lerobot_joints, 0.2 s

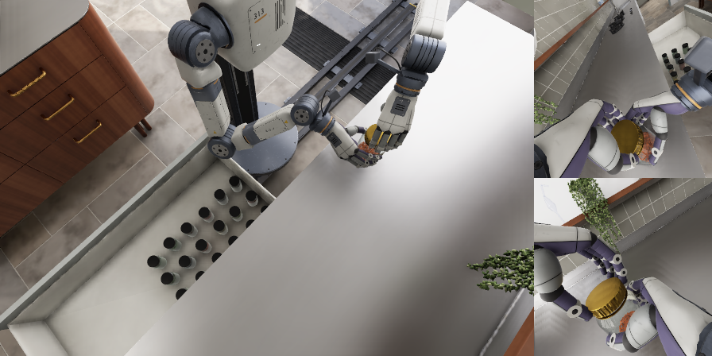R joints 14 12 -32 125 -12 -65 103, 559 -35 954, 58 70 -41, 77 -64 0, 70, tips 16 5 125, 22 91 126, 5 91 125, -12 91 121, -28 88 110. L joints 98 25 -91 91 99 -55 -2, 557 -37 1016, 0 -1 -100, -38 93 -1, 59, tips 16 -9 124, 21 -82 126, 4 -83 126, -13 -77 121, -28 -78 109. Torso joints 652. Camera 623 -508 1750, -26 23 -94, 73 68 -4
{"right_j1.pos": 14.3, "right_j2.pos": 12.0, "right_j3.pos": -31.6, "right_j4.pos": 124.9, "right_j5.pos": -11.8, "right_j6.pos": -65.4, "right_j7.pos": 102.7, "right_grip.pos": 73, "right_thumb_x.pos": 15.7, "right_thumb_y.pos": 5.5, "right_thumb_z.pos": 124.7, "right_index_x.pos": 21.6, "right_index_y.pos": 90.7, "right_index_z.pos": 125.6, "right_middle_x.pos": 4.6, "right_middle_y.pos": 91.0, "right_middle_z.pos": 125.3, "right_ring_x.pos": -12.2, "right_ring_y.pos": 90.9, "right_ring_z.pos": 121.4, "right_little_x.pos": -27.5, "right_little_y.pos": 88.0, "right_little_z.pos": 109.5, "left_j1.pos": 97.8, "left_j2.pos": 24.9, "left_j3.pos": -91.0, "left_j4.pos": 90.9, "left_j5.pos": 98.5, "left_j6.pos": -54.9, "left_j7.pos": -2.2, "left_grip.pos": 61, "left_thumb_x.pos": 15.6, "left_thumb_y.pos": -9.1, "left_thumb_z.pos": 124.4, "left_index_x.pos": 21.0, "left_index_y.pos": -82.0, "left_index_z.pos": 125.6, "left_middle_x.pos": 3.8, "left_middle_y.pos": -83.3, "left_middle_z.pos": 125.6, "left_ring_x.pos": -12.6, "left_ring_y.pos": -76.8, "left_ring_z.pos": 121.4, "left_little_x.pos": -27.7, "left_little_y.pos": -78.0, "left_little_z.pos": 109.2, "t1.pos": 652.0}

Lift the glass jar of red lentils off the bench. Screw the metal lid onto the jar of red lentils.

{"right_j1.pos": 14.2, "right_j2.pos": 12.2, "right_j3.pos": -31.7, "right_j4.pos": 124.7, "right_j5.pos": -11.5, "right_j6.pos": -65.3, "right_j7.pos": 102.6, "right_grip.pos": 58, "right_thumb_x.pos": 14.7, "right_thumb_y.pos": 50.4, "right_thumb_z.pos": 114.7, "right_index_x.pos": 21.0, "right_index_y.pos": 64.7, "right_index_z.pos": 123.6, "right_middle_x.pos": 4.9, "right_middle_y.pos": 76.9, "right_middle_z.pos": 124.2, "right_ring_x.pos": -12.3, "right_ring_y.pos": 84.0, "right_ring_z.pos": 121.4, "right_little_x.pos": -27.5, "right_little_y.pos": 87.8, "right_little_z.pos": 109.5, "left_j1.pos": 93.2, "left_j2.pos": 21.0, "left_j3.pos": -85.0, "left_j4.pos": 79.5, "left_j5.pos": 113.2, "left_j6.pos": -65.6, "left_j7.pos": -36.6, "left_grip.pos": 46, "left_thumb_x.pos": 17.8, "left_thumb_y.pos": -54.3, "left_thumb_z.pos": 112.0, "left_index_x.pos": 20.1, "left_index_y.pos": -55.9, "left_index_z.pos": 120.6, "left_middle_x.pos": 4.6, "left_middle_y.pos": -67.2, "left_middle_z.pos": 122.4, "left_ring_x.pos": -12.4, "left_ring_y.pos": -72.0, "left_ring_z.pos": 120.6, "left_little_x.pos": -27.7, "left_little_y.pos": -78.2, "left_little_z.pos": 109.3, "t1.pos": 651.5}
